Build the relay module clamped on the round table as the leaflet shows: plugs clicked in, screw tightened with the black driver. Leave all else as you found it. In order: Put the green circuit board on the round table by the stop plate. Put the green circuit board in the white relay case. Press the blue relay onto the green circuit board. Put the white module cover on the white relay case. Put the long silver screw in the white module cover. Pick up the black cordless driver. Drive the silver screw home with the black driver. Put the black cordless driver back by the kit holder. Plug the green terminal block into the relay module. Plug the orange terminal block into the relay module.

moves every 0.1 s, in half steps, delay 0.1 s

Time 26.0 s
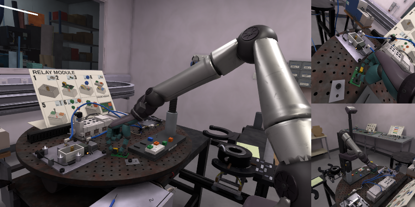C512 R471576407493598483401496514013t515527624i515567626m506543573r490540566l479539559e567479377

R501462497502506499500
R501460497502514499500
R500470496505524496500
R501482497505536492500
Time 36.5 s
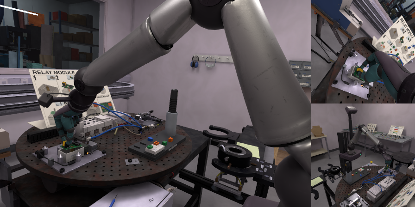C512 R435563388501600509419496558004t515533625i516558626m506545563r490543556l478542551e524469328

R504510499
R503510501
R503510501502500499500
R502510499504500499500
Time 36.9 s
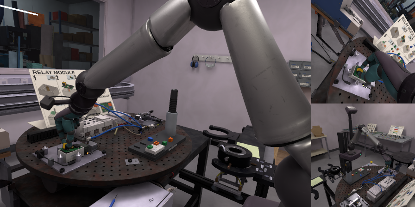C512 R435565388501600508419496558004t515533625i516558626m506545563r490543556l478542551e524469329

R501510497505500496500
R499510496507500495500
R499510496509500495500
R499506496511500494500
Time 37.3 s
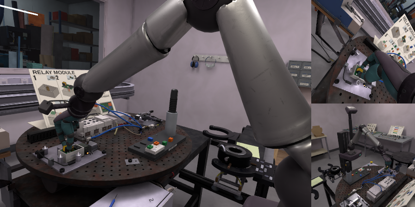C512 R435567387503599510419496558004t515533625i516558626m506545563r490543556l478542551e522470328

R501504497
hold
Rt502513496
hold
